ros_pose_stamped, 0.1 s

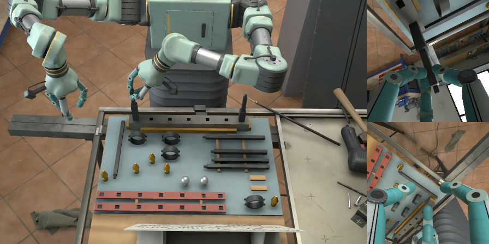R 484 -339 276, 0 0 -100, -99 -17 0, 46, tips 0 -31 147, 27 16 147, -26 15 147. L 337 -178 193, 5 -61 -79, 99 11 -2, 5, tips 0 16 146, 7 -6 143, -2 -6 145. Base. Camera 1276 20 1186, -64 -2 -77, -4 100 0
right_pose: {position: {x: 0.4840, y: -0.3392, z: 0.2763}, orientation: {x: -0.763, y: 0.646, z: 0.002, w: 0.001}}
right_gripper: {position: 0.0459}
right_thumb: {thumb_x: 0.0000, thumb_y: -0.0313, thumb_z: 0.1467}
right_index: {index_x: 0.0268, index_y: 0.0156, index_z: 0.1468}
right_middle: {middle_x: -0.0265, middle_y: 0.0153, middle_z: 0.1466}
left_pose: {position: {x: 0.3368, y: -0.1777, z: 0.1929}, orientation: {x: 0.632, y: 0.706, z: -0.220, w: 0.233}}
left_gripper: {position: 0.0048}
left_thumb: {thumb_x: 0.0000, thumb_y: 0.0159, thumb_z: 0.1464}
left_index: {index_x: 0.0072, index_y: -0.0056, index_z: 0.1435}
left_middle: {middle_x: -0.0024, middle_y: -0.0057, middle_z: 0.1449}
base: {forward: 0.0000, left: 0.0000, turn_left: 0.000}

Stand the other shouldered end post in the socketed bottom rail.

right_pose: {position: {x: 0.4839, y: -0.3392, z: 0.2763}, orientation: {x: -0.763, y: 0.646, z: 0.002, w: 0.001}}
right_gripper: {position: 0.0460}
right_thumb: {thumb_x: 0.0000, thumb_y: -0.0321, thumb_z: 0.1468}
right_index: {index_x: 0.0264, index_y: 0.0159, index_z: 0.1469}
right_middle: {middle_x: -0.0264, middle_y: 0.0160, middle_z: 0.1469}
left_pose: {position: {x: 0.3367, y: -0.1747, z: 0.1798}, orientation: {x: 0.629, y: 0.704, z: -0.227, w: 0.240}}
left_gripper: {position: 0.0245}
left_thumb: {thumb_x: 0.0000, thumb_y: -0.0119, thumb_z: 0.1293}
left_index: {index_x: -0.0184, index_y: 0.0102, index_z: 0.1217}
left_middle: {middle_x: 0.0242, middle_y: 0.0143, middle_z: 0.1180}
base: {forward: -0.0001, left: 0.0000, turn_left: 0.000}
